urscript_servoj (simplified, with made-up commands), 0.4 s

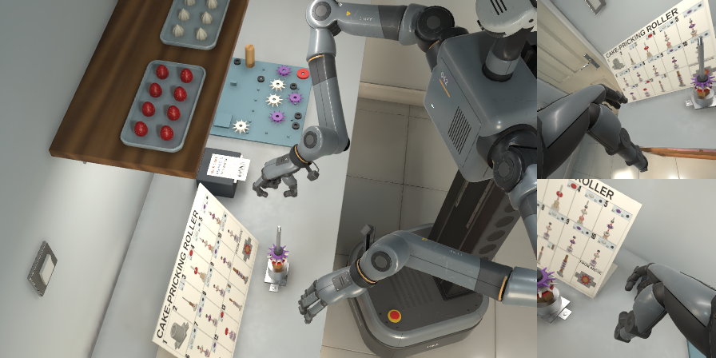R joints 66 54 -93 119 28 -72 126, 545 -66 943, 7 22 -97, 91 -42 -3, 24, tips 17 18 108, 26 74 109, 6 44 75, -13 41 67. L joints 22 93 -35 131 50 -54 61, 530 301 1049, 1 0 -100, -100 0 -1, 96, tips 17 13 122, 29 -106 123, 6 -107 125, -18 -107 121. Torso joints 736. Base. Camera 841 835 2437, -16 -53 -83, -96 28 1
right: servoj([1.1550, 0.9454, -1.6192, 2.0725, 0.4827, -1.2625, 2.2036])
right: rq_move(190)
right: set_thumb([0.017, 0.018, 0.108])
right: set_index([0.026, 0.074, 0.109])
right: set_middle([0.006, 0.044, 0.075])
right: set_ring([-0.013, 0.041, 0.067])
left: servoj([0.3753, 1.6185, -0.6101, 2.2877, 0.8731, -0.9434, 1.0655])
left: rq_move(0)
left: set_thumb([0.017, 0.013, 0.122])
left: set_index([0.029, -0.106, 0.123])
left: set_middle([0.006, -0.107, 0.125])
left: set_ring([-0.018, -0.107, 0.121])
set_torso([0.736])
set_base([0.000, 0.000, 0.0000])

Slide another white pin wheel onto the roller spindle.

right: servoj([1.0701, 1.2012, -1.6608, 2.1926, 0.3966, -1.1998, 2.2782])
right: set_index([0.026, 0.075, 0.109])
right: set_middle([0.006, 0.044, 0.074])
right: set_ring([-0.013, 0.041, 0.066])
left: servoj([0.3750, 1.6179, -0.6109, 2.2884, 0.8704, -0.9444, 1.0668])
